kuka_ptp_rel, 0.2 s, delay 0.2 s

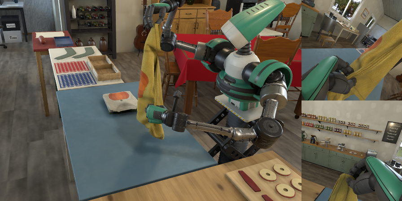R joints 106 33 -42 99 62 -85 62, 531 -53 1367, 38 52 -77, 90 -2 44, 0, tips 18 44 122, 21 59 125, 4 57 125, -13 52 122, -28 55 109. L joints 67 46 -57 83 134 -54 8, 545 58 1027, -46 -83 -32, -88 48 0, 0, tips 16 -44 122, 20 -59 125, 4 -58 125, -12 -54 122, -27 -56 109. Torso joints 234. Base. Camera 989 1003 1596, -36 -81 -46, -92 38 4

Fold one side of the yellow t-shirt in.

R: PTP_REL {A1 -1.26, A2 2.05, A3 2.27, A4 1.33, A5 2.59, A6 -0.80, A7 0.75}
L: PTP_REL {A1 2.57, A2 6.16, A3 -0.15, A4 6.72, A5 -4.45, A6 1.74, A7 5.65}
L: SET_index({index_x 0.4, index_y 1.0, index_z -0.5})
